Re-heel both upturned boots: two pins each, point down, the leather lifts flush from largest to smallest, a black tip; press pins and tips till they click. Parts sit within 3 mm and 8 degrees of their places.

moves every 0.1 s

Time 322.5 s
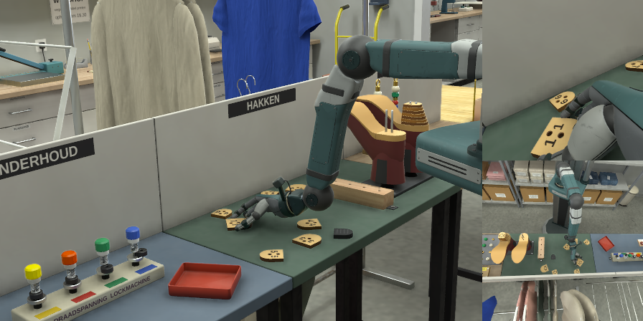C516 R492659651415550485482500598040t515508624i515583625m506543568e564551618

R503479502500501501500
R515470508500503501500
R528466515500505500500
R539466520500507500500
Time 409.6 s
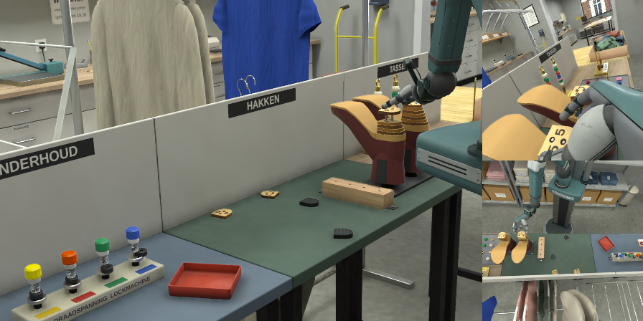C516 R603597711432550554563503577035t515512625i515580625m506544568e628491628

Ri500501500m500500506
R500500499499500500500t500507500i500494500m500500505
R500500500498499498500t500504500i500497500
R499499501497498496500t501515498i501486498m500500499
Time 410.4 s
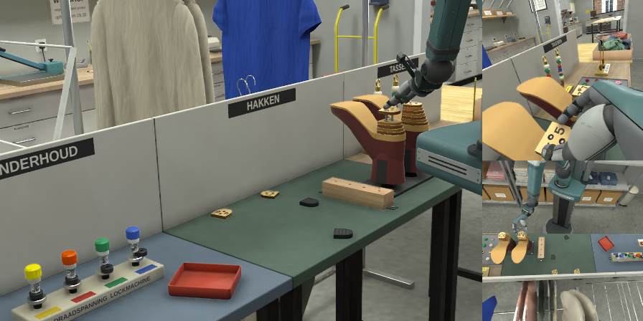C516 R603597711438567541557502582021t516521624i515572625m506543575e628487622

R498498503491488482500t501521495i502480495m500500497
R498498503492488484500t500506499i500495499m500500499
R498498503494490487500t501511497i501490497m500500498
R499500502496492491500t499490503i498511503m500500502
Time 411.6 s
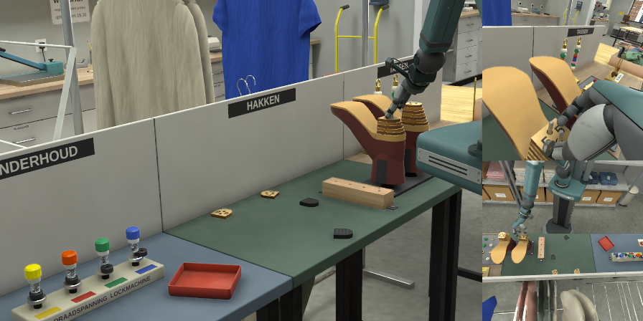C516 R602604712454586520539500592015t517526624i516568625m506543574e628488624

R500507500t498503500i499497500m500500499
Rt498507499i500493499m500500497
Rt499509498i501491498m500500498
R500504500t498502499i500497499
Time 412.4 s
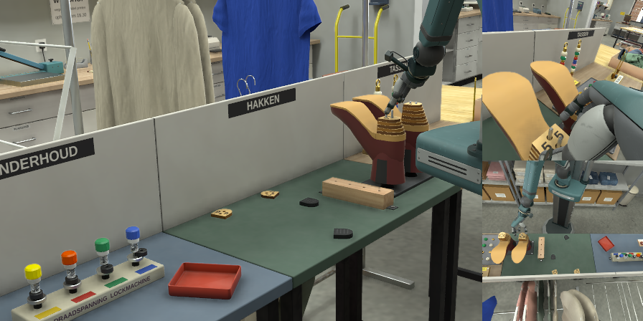C516 R601599711455587518537500593036t515511625i515582625m507543574e628486621

R465477490498485492500
R452483486497479488500t500499500
R445490484498475487500
R442502482499474487500
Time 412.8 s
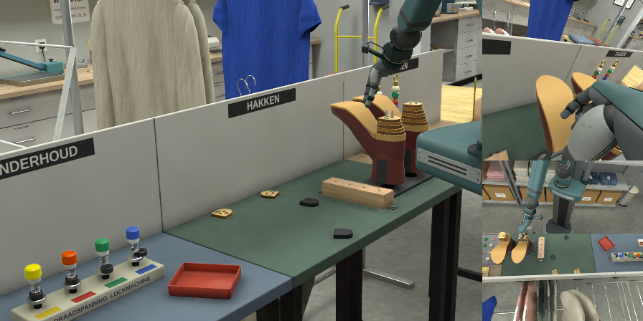C516 R581593705468595502505499600040t515509624i515584625m507543574e623483615

R441513482500474488500
R441523481501474488500
R442529481502474489500
R443531480504475490500
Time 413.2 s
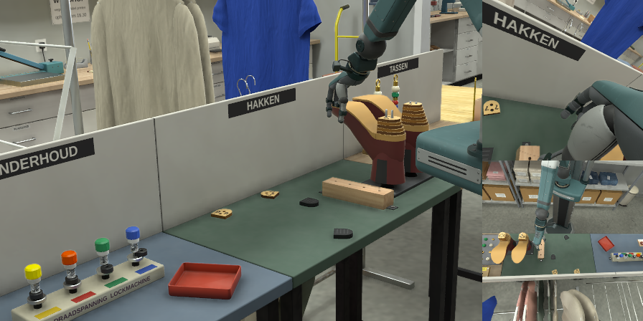C516 R558603697486599495466500594040t515509624i515584625m507543574e612489619

R442532480505475491500
R443532480505475491500
R443532479506475492500
R443532479507475493500
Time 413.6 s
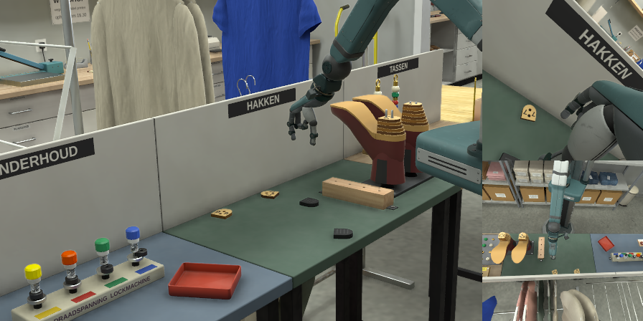C516 R535616689501600501434500575040t515509624i515584625m507543574e598499623

R444532479508475493500
R445532478508476494500
R445532478509477495500
R445533479509479496500
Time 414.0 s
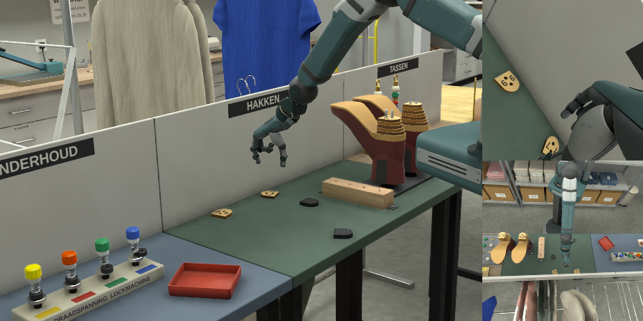C516 R512630681508599515412500547040t515509624i515584625m507543574e583512623

R445533479508481497500
R445533479507482498500
R447532479507484499500
R454533481506487500500
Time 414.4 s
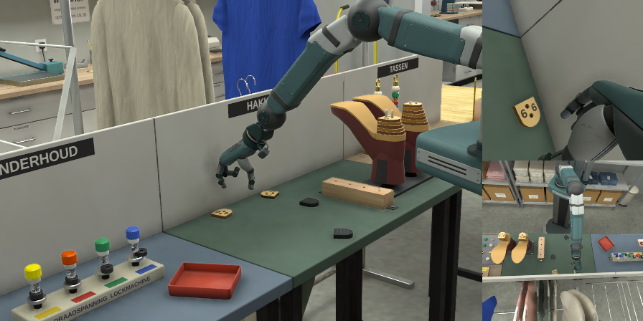C516 R489643674507596527403501523040t515509624i515584625m507543574e570531620

R462533485505490500500
R477528491503494501500
R491521496
R499511499
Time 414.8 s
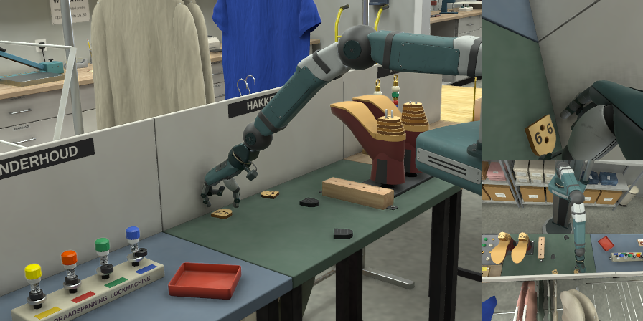C516 R481654671505595530401500516040t515509624i515584625m507543574e565546618

R500504499
R500501499500500500500
R500501500
hold
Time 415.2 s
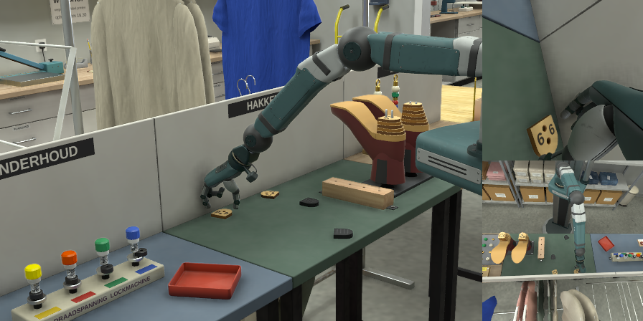C516 R481655670505595531401500516040t515509624i515584625m507543574e565546618

hold
R501505501
R501509501
R501510501
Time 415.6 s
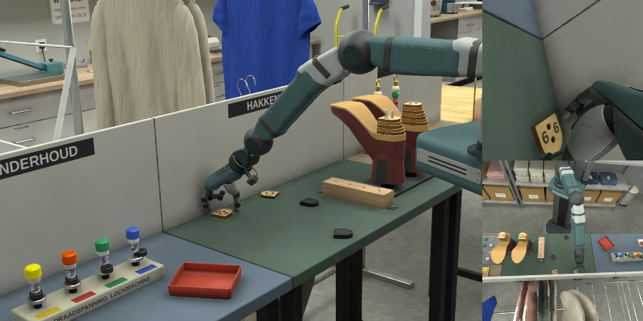C516 R481657671505595530401500516040t515509624i515584625m507543574e565548619

R500508501
hold
R500501500
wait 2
Rt500505500i500495500
hold
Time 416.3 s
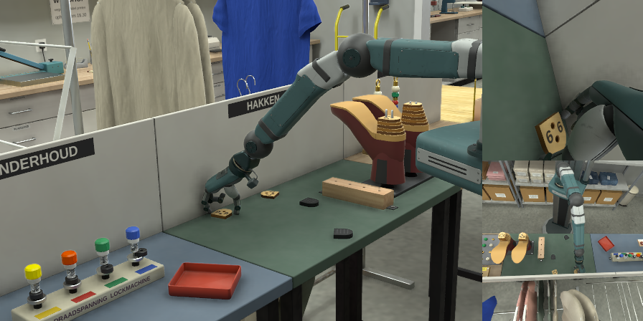C516 R481659671505595531401500516039t515509624i515584625m507543574e565550619

Ri500495500
Rt501504500i500495500
Ri500495500
Rt501504500i500495500
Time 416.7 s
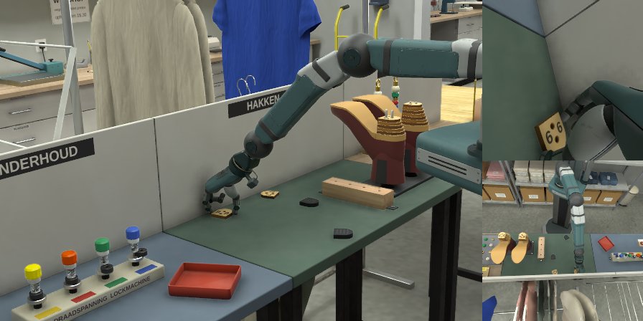C516 R481659671505595531401500516032t515513624i515577625m507543574e565550619

Rt501500500i500499500
Rt500504500i500497500m500500499
R501500501499502500500m500500497
R503500502496505501500t500505500i500496500
R506500505493510502500m500500497
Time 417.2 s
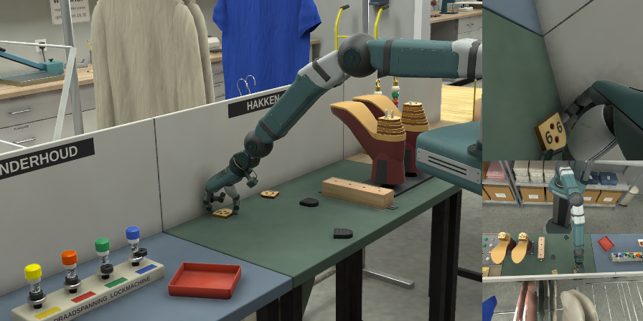C516 R481659671505596528402500519030t514514625i515576626m507543572e565550619

R509500507490515503500t501505499i501495499m500500497
R511500508487519504500
R512500508486521505500
R512500508486522507500
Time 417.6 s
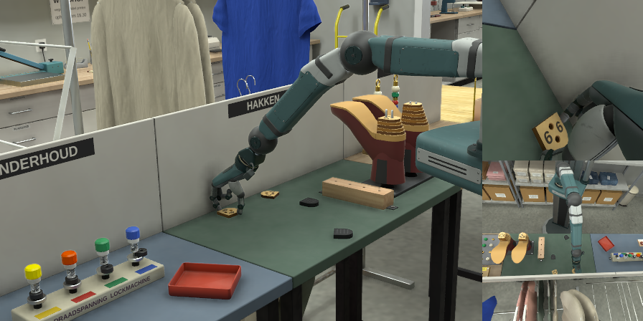C516 R486659673504600509410500545030t515515624i515576625m507543569e567549622

R511500508487523508500
R510500507488523509500
R509500506488523511500
R507500505489522512500
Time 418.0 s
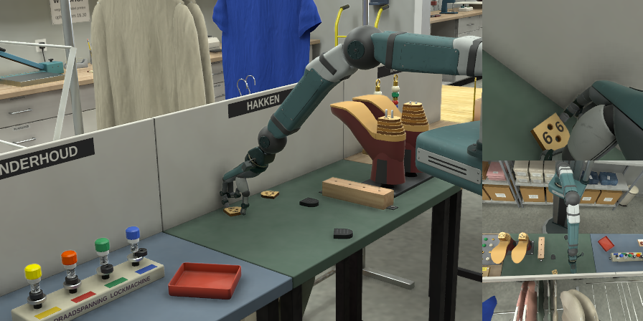C516 R489659676490599491431500573030t515515624i515576625m507543569e569546624

R506501503490521513500
R504501502491519513500
R503501501493516512500
R502501501495511510500
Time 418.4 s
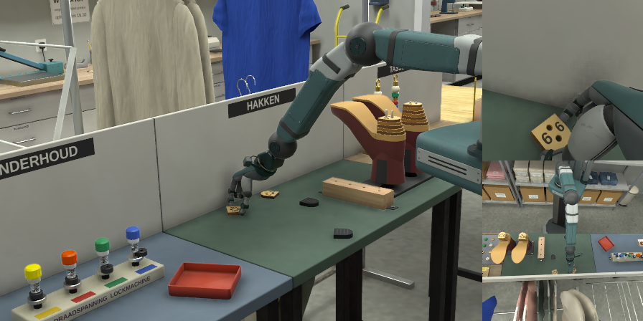C516 R490659676468593484454500589030t515515624i515576625m507543569e570545625

R502500500497507506500
R501501500498504503500
hold
R500500500
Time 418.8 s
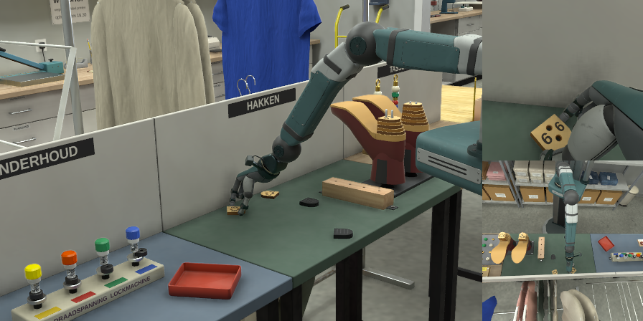C516 R491659676461590483461500592030t515515624i515576625m507543569e570545626

hold
hold
Rt501502500i500498500
R500498500t500501500i500499500
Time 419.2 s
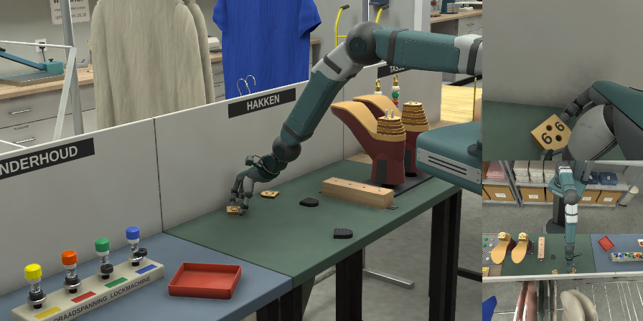C516 R491659676461591483461500592030t515515624i515576625m507543569e570544626

R500494500500501502500t500498500i500502500
R500490500499504504500t500496500i500504500
R501493499497508509500t500491500i500510500m500500501
R502498499495512514500t500494500m500500503
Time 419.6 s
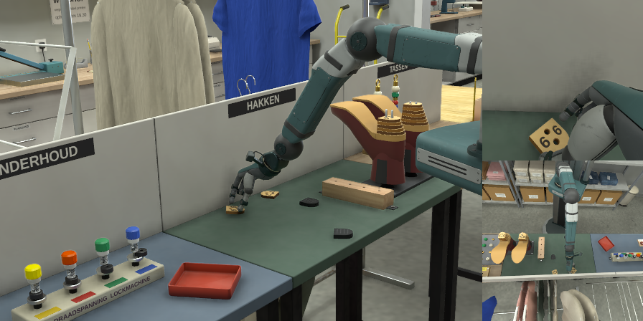C516 R490655676454587484466500594036t515511624i515581625m507543569e571542625

R502502499494513518500i500506500m500500504
R501502499495513520500m500500504
R502502499496512522500
R502503499497510521500
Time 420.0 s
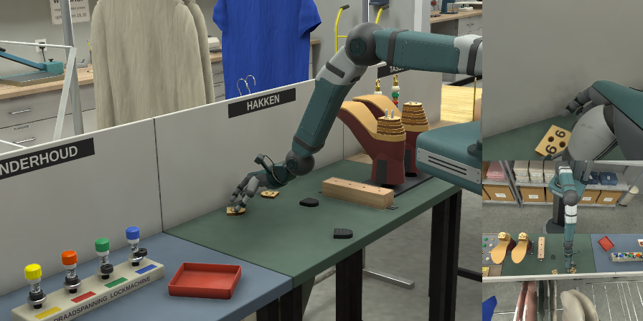C516 R490655676428569489485500599043t515507624i515586625m507543573e570546626

R501503499498507518500
R501502499498505514500
R501501499499503510500
R500501500500502505500
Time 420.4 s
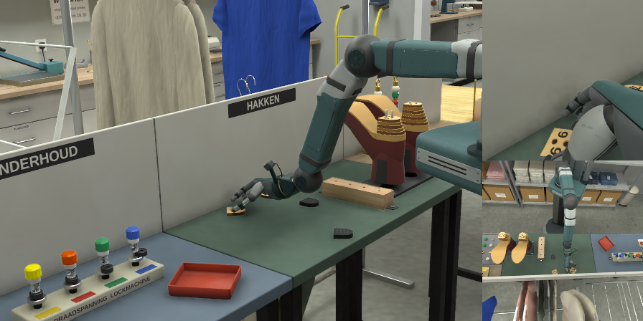C516 R490655676414551494494500600043t515507624i515586625m507543574e570552626

R500501500500501502500m500500501
hold
R500500500500500500500
hold
Rt501506500i500495500
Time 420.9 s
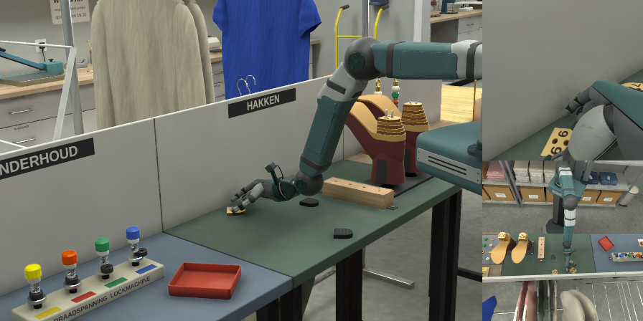C516 R490656676413550495494500600043t515507624i515586625m507543575e570553626

R500504500
R500508499t500505500i500495500
R500509499t500504500i500495500
R500508499t500504500i500495500
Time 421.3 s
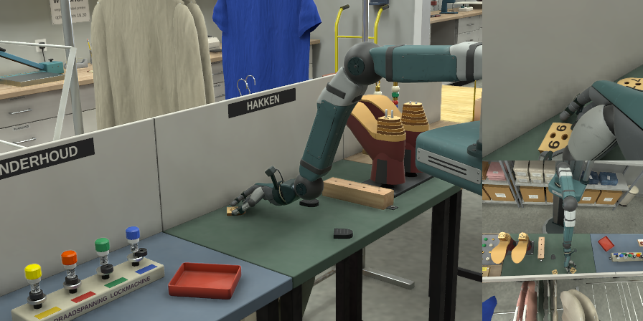C516 R490659675413550495494500600033t515513624i515580625m507543575e570556626

R500504500i500495500
Rt500504500i500495500
Ri500495500
Rt500499500i499500500
Rt500503500i500497500m500500499
Rt500504500m500500497
Rt500506500i501495500
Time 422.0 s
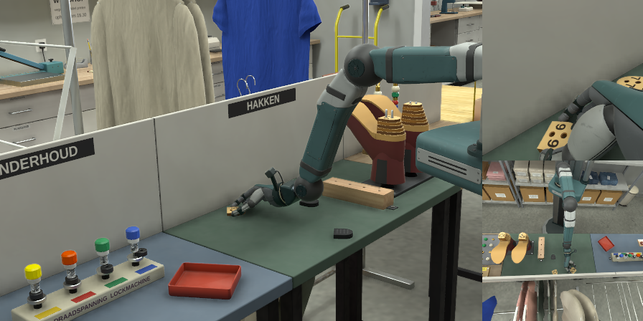C516 R490659675413550495494500600028t515516624i515575626m507543573e570557626

Rm500500497
Rt500506499i501494499m500500497
Ri500494499m500500497
Rm500500497
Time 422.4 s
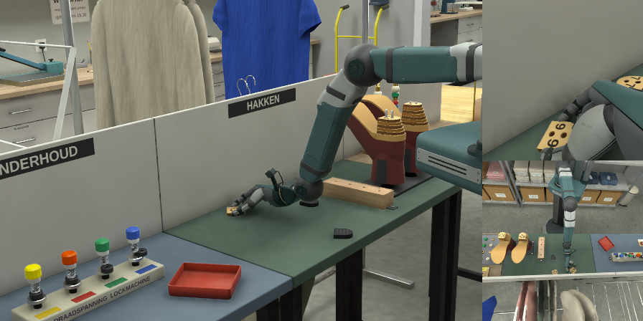C516 R490660675413550495494500600027t516517624i516575626m507543570e570557626

hold
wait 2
R500499500
hold
R500499500
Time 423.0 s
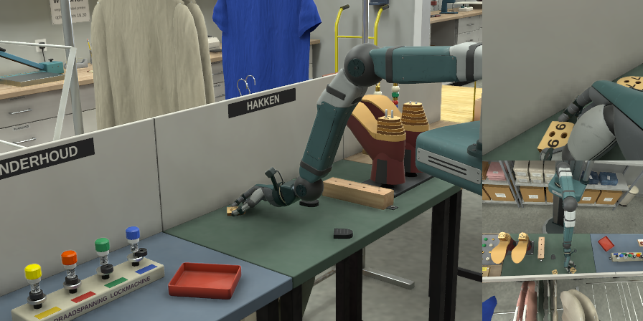C516 R490659675413550495494500600027t515516624i515575626m507543568e570557626

R500497500
R501487500
R504477501
R517467506500502500500
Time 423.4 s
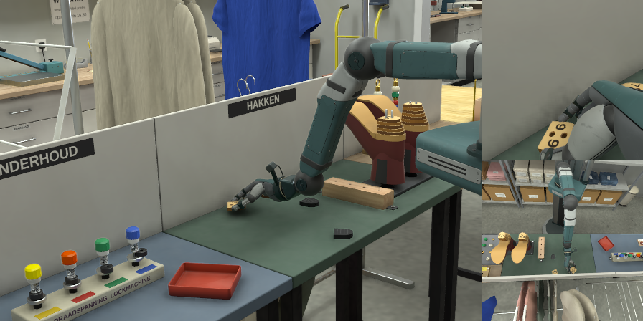C516 R491654676413550495494500600027t515516624i515574626m507543568e570551626

R532462510500505500500
R543462513500506500500
R548465515500507500500
R551465516500508500500
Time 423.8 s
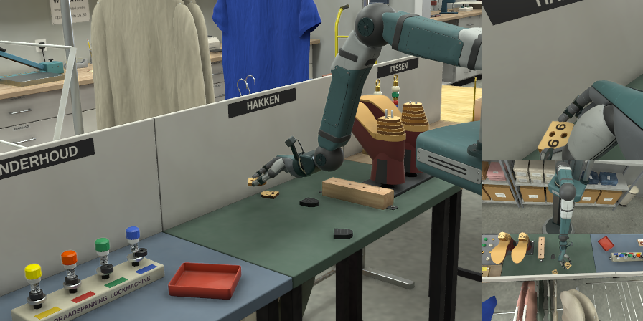C516 R508638681413550502503500600027t515516624i515574626m507543568e577533630

R552465516500509500500
R552466516500509500500
R551466517500509500500
R551466517500509500500
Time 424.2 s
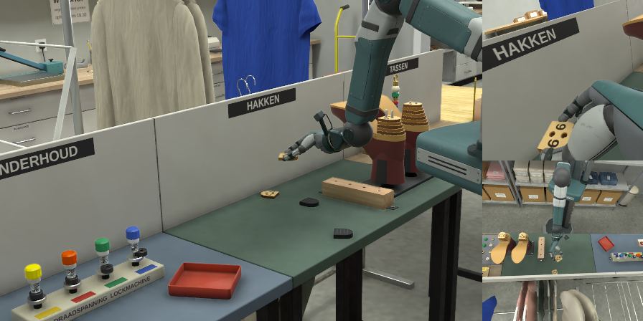C516 R530623688414550514516500599027t515516624i515574626m507543568e589516632

R552466517500510500500
R553465517500510500500
R552465517500510500500
R552466517500510500500
